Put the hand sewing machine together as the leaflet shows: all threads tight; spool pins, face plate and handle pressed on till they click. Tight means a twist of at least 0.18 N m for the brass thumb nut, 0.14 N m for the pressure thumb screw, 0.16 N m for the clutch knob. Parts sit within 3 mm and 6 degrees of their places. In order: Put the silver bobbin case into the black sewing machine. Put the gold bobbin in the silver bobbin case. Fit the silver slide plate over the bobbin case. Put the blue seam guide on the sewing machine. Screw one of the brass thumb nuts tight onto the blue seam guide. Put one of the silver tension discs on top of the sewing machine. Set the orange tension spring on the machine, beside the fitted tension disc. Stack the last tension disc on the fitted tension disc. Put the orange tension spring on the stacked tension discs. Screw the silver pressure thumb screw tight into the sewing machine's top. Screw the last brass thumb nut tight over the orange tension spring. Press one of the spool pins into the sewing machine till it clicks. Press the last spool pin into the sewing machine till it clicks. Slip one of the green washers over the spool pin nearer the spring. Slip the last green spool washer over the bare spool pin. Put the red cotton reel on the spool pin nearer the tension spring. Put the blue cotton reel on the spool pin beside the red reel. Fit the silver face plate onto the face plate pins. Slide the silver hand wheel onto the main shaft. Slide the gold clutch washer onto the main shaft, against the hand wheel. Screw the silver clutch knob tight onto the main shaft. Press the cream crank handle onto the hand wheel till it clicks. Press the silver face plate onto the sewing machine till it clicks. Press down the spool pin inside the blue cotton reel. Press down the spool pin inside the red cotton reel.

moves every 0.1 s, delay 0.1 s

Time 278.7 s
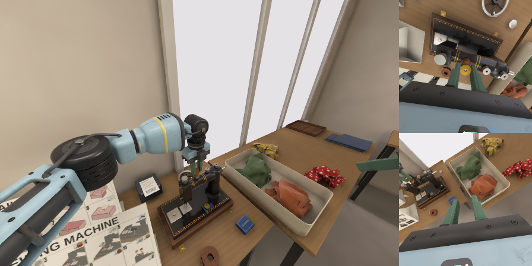C526 R605555314485573566597500522030e648553220 L499602359499600501585500553023e441547309

L500500500499554500500
L500500500500554500500
L500500500500554500500
L500500500500553500500
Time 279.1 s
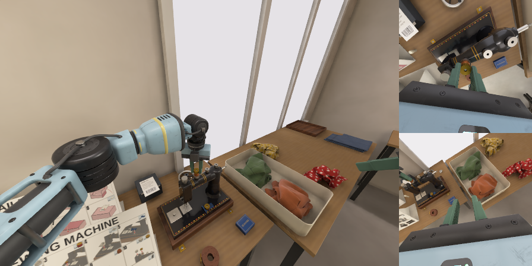C526 R605555314485573566597500522030e648553220 L499602359499600500597501474023e441548309

L500500500500554500500
L500500500500554500500
L500500500500554500500
L500500500500554500500
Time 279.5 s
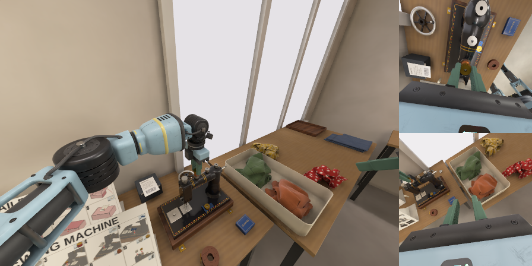C526 R605555314485573566597500522030e648553220 L499602359499600500538500407023e441548309

L500500500500554500500
L500500500500555500500
L500500500499556500500
L500500500499555500500
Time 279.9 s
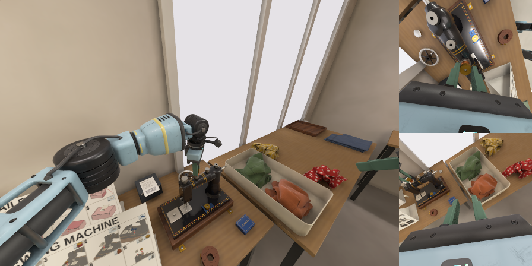C526 R605555314485573566597500522030e648553220 L499602359499600500459500409025e441549309

L500500500500555500500
L500500500500555500500
L500500500500556500500
L500500500500555500500
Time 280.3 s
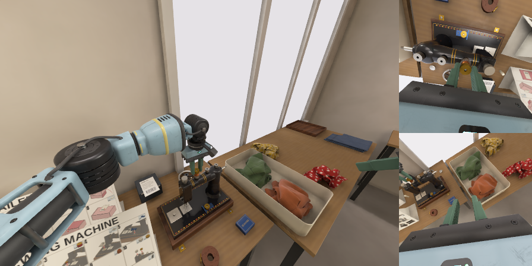C526 R605555314485573566597500522030e648553220 L499602359499600500409499458026e441549309

L500500500499555500500
L500500499499555500500
L500500499500551500492
L500500500500532500500
